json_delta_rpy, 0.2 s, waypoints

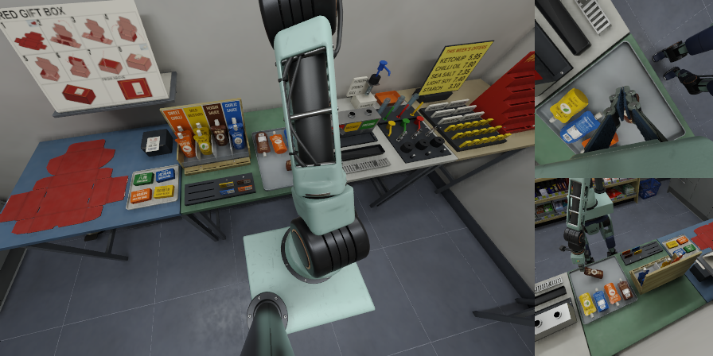R 415 -182 114, -5 -13 -99, -94 34 0, 2. Base. Camera -15 121 758, 49 -10 -87, -20 -98 0

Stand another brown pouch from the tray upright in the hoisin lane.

{"arm": {"position": {"x": 11.6, "y": 32.1, "z": 28.8}, "rotation": {"roll": -15.3, "pitch": 5.8, "yaw": -0.9}}, "base": {"forward": -0.1, "left": 0.1, "turn_left": 0.0}}
